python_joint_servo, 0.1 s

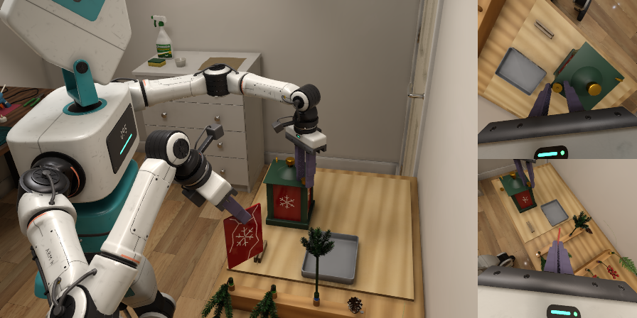R joints 67 58 -35 127 -93 95 22, 441 -196 335, 43 34 -84, 63 -78 1, 2. L joints 92 21 -91 59 -88 91 -109, 595 165 187, 0 0 -100, -55 84 0, 33. Torso joints 385. Base. Camera 524 -963 924, -9 86 -50, 100 6 -7
right.servo_j([1.172, 1.014, -0.614, 2.211, -1.621, 1.660, 0.388])
right.gripper.move(0.002)
left.servo_j([1.611, 0.364, -1.590, 1.029, -1.539, 1.590, -1.896])
left.gripper.move(0.033)
torso.move(0.385)
base.move(0.000, 0.000, 0.000)

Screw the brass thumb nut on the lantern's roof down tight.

right.gripper.move(0.000)
left.servo_j([1.611, 0.363, -1.590, 1.025, -1.537, 1.591, -1.410])
